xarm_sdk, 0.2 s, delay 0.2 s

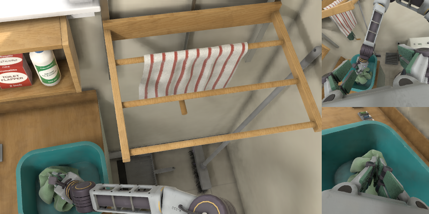R 578 -22 108, 50 47 -73, 69 -73 1, 3. L 341 7 416, 29 -77 -57, -94 -35 -2, 112. Camera 184 -239 1428, 42 -13 -90, -18 -98 6
right.set_servo_cartesian([578.3, -22.0, 108.4, 179.0, -43.3, 44.2])
right.set_gripper_position(26)
left.set_servo_cartesian([340.8, 6.6, 415.6, -178.3, -55.1, -71.2])
left.set_gripper_position(850)

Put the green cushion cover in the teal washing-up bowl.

right.set_servo_cartesian([578.4, -22.2, 108.2, 179.0, -43.3, 44.2])
right.set_gripper_position(331)
left.set_servo_cartesian([341.0, 6.5, 415.5, -178.2, -55.1, -71.2])
